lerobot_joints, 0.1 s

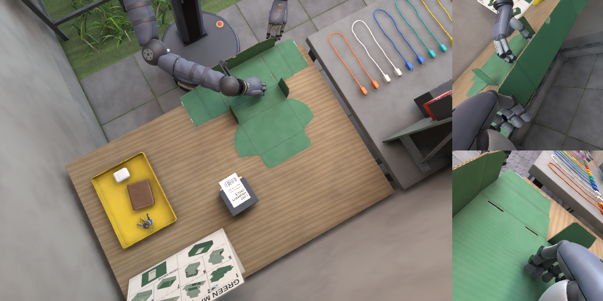R joints 55 14 -56 64 78 -69 -52, 587 -3 17, 1 1 -100, 8 100 1, 67, tips 18 4 124, 21 86 125, 4 87 125, -12 88 121, -28 89 109. L joints -17 50 -7 130 49 -48 -6, 387 217 16, 15 -12 -98, -77 61 -19, 66, tips 15 -6 124, 21 -87 125, 4 -88 125, -12 -88 122, -27 -89 109. Torso joints 676. Base. Camera 927 -303 1174, -14 7 -99, 48 88 0
{"right_j1.pos": 55.2, "right_j2.pos": 14.2, "right_j3.pos": -56.0, "right_j4.pos": 63.9, "right_j5.pos": 78.4, "right_j6.pos": -68.8, "right_j7.pos": -52.1, "right_grip.pos": 70, "right_thumb_x.pos": 17.6, "right_thumb_y.pos": 4.3, "right_thumb_z.pos": 123.7, "right_index_x.pos": 21.0, "right_index_y.pos": 86.2, "right_index_z.pos": 125.2, "right_middle_x.pos": 4.4, "right_middle_y.pos": 86.5, "right_middle_z.pos": 124.8, "right_ring_x.pos": -12.4, "right_ring_y.pos": 87.8, "right_ring_z.pos": 121.4, "right_little_x.pos": -27.9, "right_little_y.pos": 89.2, "right_little_z.pos": 109.2, "left_j1.pos": -17.1, "left_j2.pos": 50.3, "left_j3.pos": -6.8, "left_j4.pos": 130.4, "left_j5.pos": 49.2, "left_j6.pos": -48.5, "left_j7.pos": -6.2, "left_grip.pos": 69, "left_thumb_x.pos": 14.8, "left_thumb_y.pos": -6.3, "left_thumb_z.pos": 124.1, "left_index_x.pos": 21.2, "left_index_y.pos": -87.1, "left_index_z.pos": 125.3, "left_middle_x.pos": 4.1, "left_middle_y.pos": -87.6, "left_middle_z.pos": 125.4, "left_ring_x.pos": -12.5, "left_ring_y.pos": -87.9, "left_ring_z.pos": 121.8, "left_little_x.pos": -27.2, "left_little_y.pos": -88.7, "left_little_z.pos": 109.3, "t1.pos": 676.2, "forward.pos": 0.0, "left.pos": 0.0, "turn_left.pos": 0.0}

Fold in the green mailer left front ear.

{"right_j1.pos": 53.8, "right_j2.pos": 14.1, "right_j3.pos": -55.7, "right_j4.pos": 62.1, "right_j5.pos": 79.2, "right_j6.pos": -67.6, "right_j7.pos": -54.9, "right_grip.pos": 67, "right_thumb_x.pos": 14.7, "right_thumb_y.pos": 7.7, "right_thumb_z.pos": 124.7, "right_index_x.pos": 21.1, "right_index_y.pos": 86.4, "right_index_z.pos": 125.2, "right_middle_x.pos": 3.9, "right_middle_y.pos": 86.1, "right_middle_z.pos": 125.8, "right_ring_x.pos": -12.5, "right_ring_y.pos": 87.1, "right_ring_z.pos": 121.8, "right_little_x.pos": -27.4, "right_little_y.pos": 89.3, "right_little_z.pos": 109.3, "left_j1.pos": -9.9, "left_j2.pos": 45.7, "left_j3.pos": -9.2, "left_j4.pos": 125.0, "left_j5.pos": 49.0, "left_j6.pos": -48.9, "left_j7.pos": -3.7, "left_grip.pos": 75, "left_thumb_x.pos": 14.8, "left_thumb_y.pos": -3.3, "left_thumb_z.pos": 124.1, "left_index_x.pos": 21.2, "left_index_y.pos": -89.7, "left_index_z.pos": 125.3, "left_middle_x.pos": 4.1, "left_middle_y.pos": -90.5, "left_middle_z.pos": 125.4, "left_ring_x.pos": -12.4, "left_ring_y.pos": -90.5, "left_ring_z.pos": 121.8, "left_little_x.pos": -27.3, "left_little_y.pos": -92.5, "left_little_z.pos": 108.3, "t1.pos": 675.3, "forward.pos": 0.1, "left.pos": 0.0, "turn_left.pos": 0.0}
